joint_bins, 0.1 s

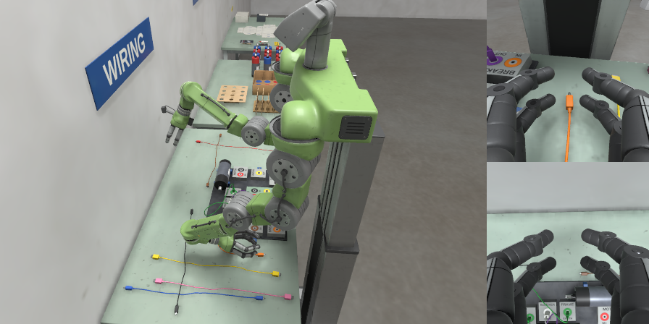R joints 20 -17 88 47 47 -117 112, 568 -338 1113, 41 0 -91, 0 -100 0, 30, tips 18 -23 147, 18 23 146, -18 23 147, -18 -23 147. L joints -25 2 46 4 104 -160 8, 182 17 864, -95 -9 -30, -10 100 0, 30, tips 18 23 147, 18 -23 147, -18 -23 147, -18 23 147. Torso joints 827. Base. Camera 156 914 1925, 6 -80 -59, -100 -8 0

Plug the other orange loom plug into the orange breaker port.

128 128 128 128 128 128 128 61 128 128 128 128 128 128 128 128 128 128 128 128 128 127 128 128 128 128 128 60 128 128 128 128 128 128 128 128 128 128 128 128 128 128 128 128
